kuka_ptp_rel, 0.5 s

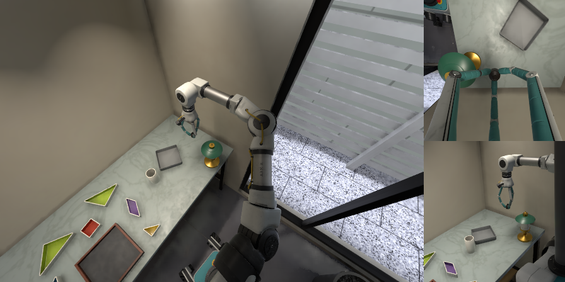R joints -40 132 38 67 -59 87 -152, 621 -406 220, -1 0 -100, 92 -39 -1, 21, tips 0 -15 199, 14 9 199, -16 9 199. Torso joints 261. Base. Camera 132 -61 975, 41 -42 -81, -72 -70 0

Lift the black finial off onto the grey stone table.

PTP_REL {A1 -10.45, A2 -0.13, A3 0.14, A4 1.00, A5 -1.53, A6 -10.78, A7 1.10}
GRIP(5.9)
SET_thumb({thumb_x 0.0, thumb_y -4.7, thumb_z 1.3})
SET_index({index_x 6.0, index_y 4.6, index_z 2.8})
SET_middle({middle_x -5.7, middle_y 4.1, middle_z 2.9})
